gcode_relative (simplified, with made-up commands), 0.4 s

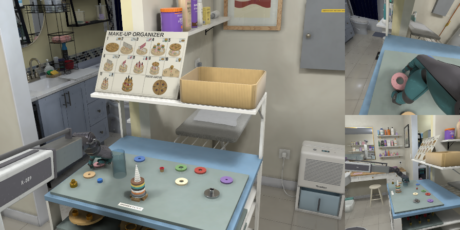R 804 246 28, 11 40 -91, 95 -32 -2, 37, tips 16 9 122, 15 86 123, 7 36 87, -8 32 79, -18 32 70. Base. Camera -277 -718 775, 83 44 -35, 46 -89 -4

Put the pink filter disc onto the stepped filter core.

G91 G1 X0.0 Y0.0 Z0.0 A0.0 B0.0 C0.0 S17.7
M100 (thumb) -0.2 4.1 -0.2
M100 (index) 0.2 -9.1 0.0
